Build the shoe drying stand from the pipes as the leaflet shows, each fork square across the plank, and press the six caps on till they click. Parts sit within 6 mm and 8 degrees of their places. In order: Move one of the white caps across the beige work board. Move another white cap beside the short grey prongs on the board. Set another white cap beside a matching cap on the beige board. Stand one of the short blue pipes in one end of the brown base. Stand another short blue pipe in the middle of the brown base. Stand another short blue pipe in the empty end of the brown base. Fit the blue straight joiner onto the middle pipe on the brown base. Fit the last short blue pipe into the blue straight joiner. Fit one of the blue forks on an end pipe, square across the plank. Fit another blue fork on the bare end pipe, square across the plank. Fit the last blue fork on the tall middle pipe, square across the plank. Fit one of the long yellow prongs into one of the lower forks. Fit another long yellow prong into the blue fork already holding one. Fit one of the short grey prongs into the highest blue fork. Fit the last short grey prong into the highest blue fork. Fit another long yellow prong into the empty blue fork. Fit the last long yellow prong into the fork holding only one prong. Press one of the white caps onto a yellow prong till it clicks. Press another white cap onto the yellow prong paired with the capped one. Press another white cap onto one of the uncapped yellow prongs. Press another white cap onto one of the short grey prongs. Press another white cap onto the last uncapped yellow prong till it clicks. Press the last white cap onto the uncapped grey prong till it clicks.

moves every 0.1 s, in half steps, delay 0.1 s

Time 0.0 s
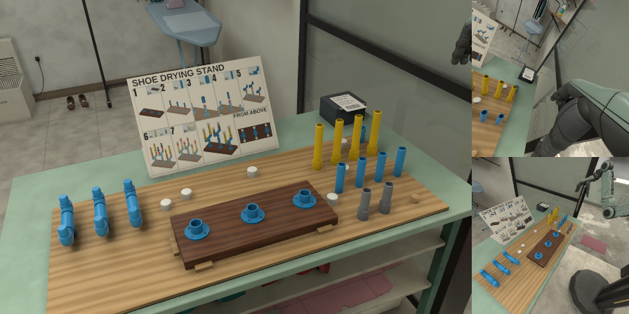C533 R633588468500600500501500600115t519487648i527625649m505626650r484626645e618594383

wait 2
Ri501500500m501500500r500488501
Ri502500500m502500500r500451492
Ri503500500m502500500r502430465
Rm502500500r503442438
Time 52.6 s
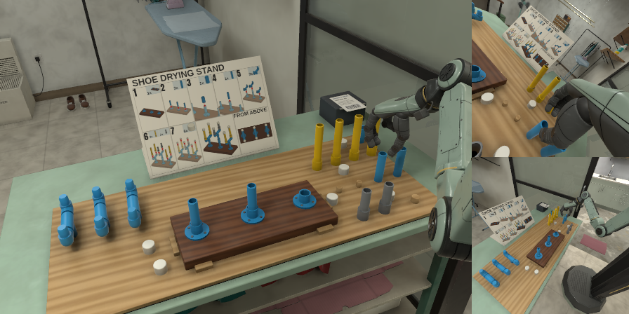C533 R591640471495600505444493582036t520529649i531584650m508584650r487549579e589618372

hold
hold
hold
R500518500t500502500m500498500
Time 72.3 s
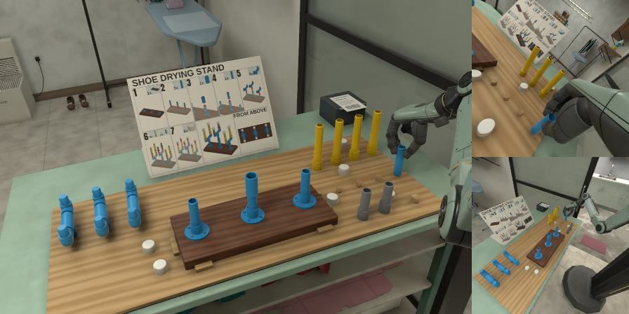C533 R605645476497600506445493583011t519540648i530571650m507571649r487548575e595616376

R450438481t503522492r500500497
R428444471499500502500i498487496r500501497
R414454466t503525491i498486495m499488495r500501497
R408458464t503526490i498485494m499487494r500501497
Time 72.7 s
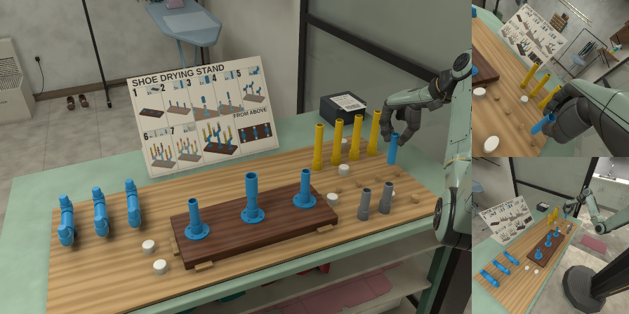C533 R593632471496600506445493583011t519540648i531571650m508571650r487549571e589618373

R408462464t503525491r500501497
R407462466t503524491i497487495m500489495
R407462466
R407460466t503523492i497488496r499502499
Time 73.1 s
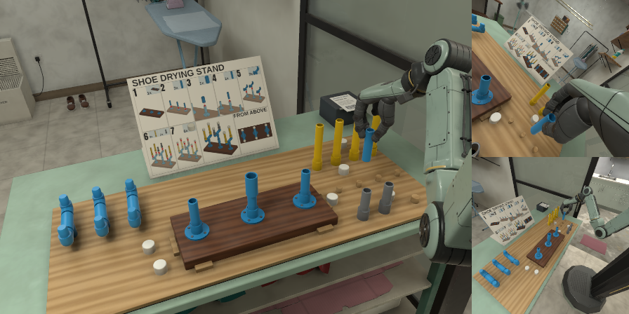C533 R573624463497600506445493583011t519540648i531570650m508571649r487550568e582620369

R408460464
R410460465
R410462465t503522493i497488496m499490496
R408464464t503521493m499491496
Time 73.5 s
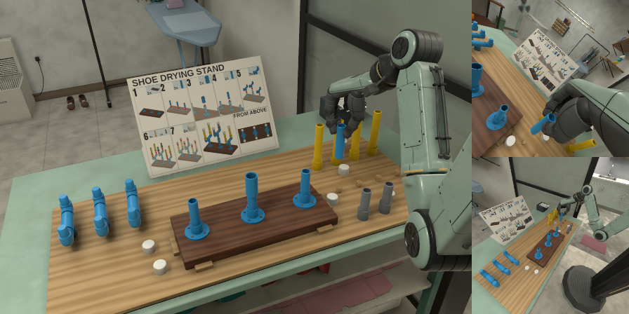C533 R553615455497600506445493583011t519540648i531570650m508571649r486552567e576620368

R407466463i497489496
R405472462t503520493i498489496
R403478461
R404484459
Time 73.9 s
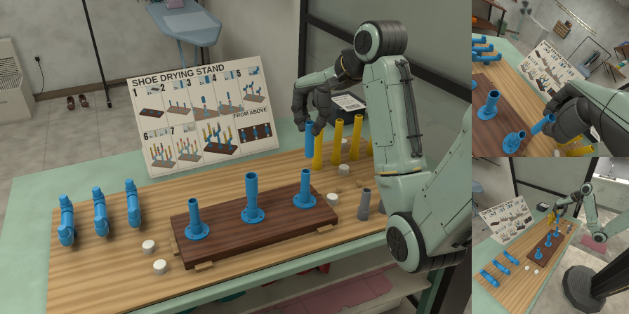C533 R532608447497600506445493583011t519540648i531570650m508571650r486552567e568619369

R405486458
R405490458
R410496458
R429502466
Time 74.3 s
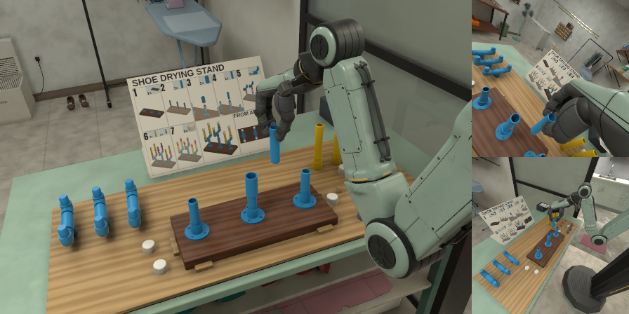C533 R511606438497600506445493583011t519540648i531570650m508571650r486552567e559619367

R450504478
R476502489
hold
R502500501
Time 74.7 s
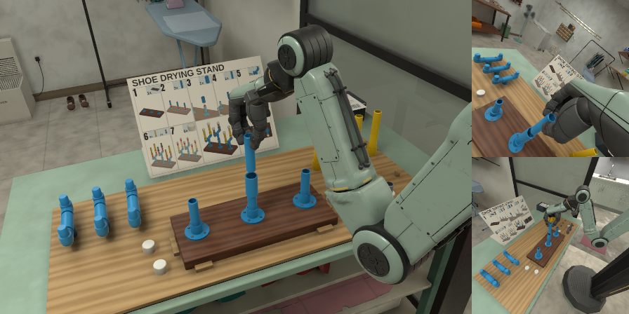C533 R502606433496600506445493583011t519540648i531570650m508571650r486552567e557619365

hold
hold
hold
hold
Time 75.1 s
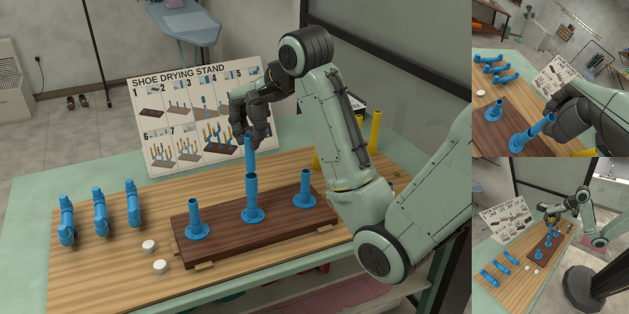C533 R502606433496600506445493583011t519540648i531570650m508571650r486552567e557619365

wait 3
R501500498
hold
R502500501
hold
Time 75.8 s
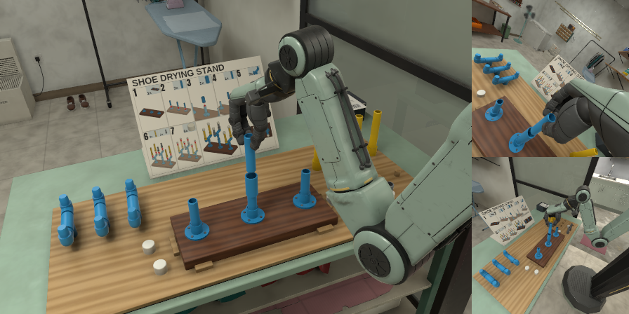C533 R502606433496600506445493583011t519540648i531570650m508571650r486552567e557619365

R500502500
R501508498501500503500
R502516497
R502518497501500503500
